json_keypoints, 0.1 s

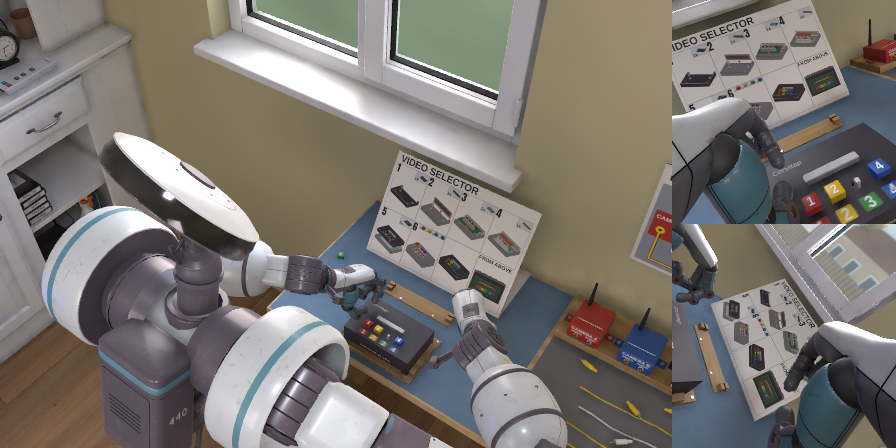R 598 -249 196, 47 -2 -88, 67 65 35, 10, tips 24 37 133, 26 80 136, 9 54 93. L 566 16 85, 11 -28 -95, -99 8 -14, 8, tips 24 -38 133, 27 -78 135, 9 -55 88. Base. Camera -398 -633 1549, 56 43 -71, 60 -80 -1
{"right": {"points": [541.4, -247.1, 301.9, 588.2, -258.7, 191.0, 608.2, -239.3, 201.3], "thumb": [24.3, 37.0, 133.1], "index": [26.1, 79.8, 135.5], "middle": [8.8, 54.5, 92.6]}, "left": {"points": [552.3, 50.2, 198.9, 552.3, 17.4, 82.7, 579.5, 15.3, 86.5], "thumb": [24.1, -38.2, 132.6], "index": [26.5, -77.9, 134.8], "middle": [8.7, -54.6, 88.5]}, "base": [0.0, 0.0, 0.000]}

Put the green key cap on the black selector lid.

{"right": {"points": [541.5, -247.0, 300.7, 587.9, -258.7, 189.6, 608.2, -239.1, 200.1], "thumb": [24.2, 37.0, 133.0], "middle": [8.8, 54.5, 92.7]}, "left": {"points": [592.3, 75.8, 185.3, 585.1, 46.3, 68.4, 610.7, 36.9, 72.4], "thumb": [24.1, -38.1, 133.6], "middle": [8.7, -54.2, 92.4]}, "base": [0.1, 0.0, 0.000]}
